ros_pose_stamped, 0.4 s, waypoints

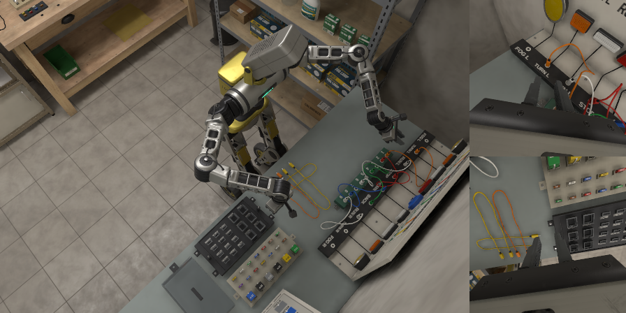R 470 -319 1027, 0 0 -100, 0 -100 0, 28. L 651 336 972, 64 39 -66, 52 -85 1, 28. Base. Camera 726 -736 2469, -34 29 -89, 71 70 -5
right_pose: {position: {x: 0.4697, y: -0.3191, z: 1.0273}, orientation: {x: -1.000, y: 0.001, z: -0.001, w: 0.002}}
right_gripper: {position: 0.0277}
left_pose: {position: {x: 0.6507, y: 0.3358, z: 0.9718}, orientation: {x: -0.878, y: -0.247, z: -0.396, w: 0.108}}
left_gripper: {position: 0.0277}
base: {forward: 0.0000, left: 0.0000, turn_left: 0.000}

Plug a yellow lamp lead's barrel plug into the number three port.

right_pose: {position: {x: 0.4701, y: -0.3301, z: 1.0273}, orientation: {x: -1.000, y: 0.000, z: -0.001, w: 0.000}}
left_pose: {position: {x: 0.5984, y: 0.2900, z: 1.0049}, orientation: {x: -0.945, y: -0.249, z: -0.206, w: 0.053}}
